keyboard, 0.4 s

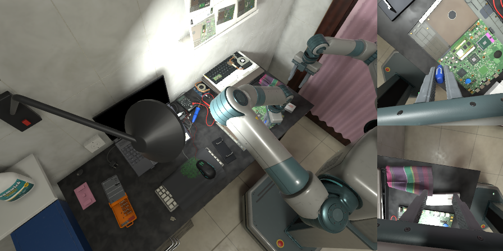R 545 984 785, 0 100 0, 64 0 -77, 60. L 343 1011 532, 0 100 0, -3 0 100, 19. Base. Camera 1131, -5 88 47, 100 5 0

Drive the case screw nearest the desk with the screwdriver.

L> f2 x19
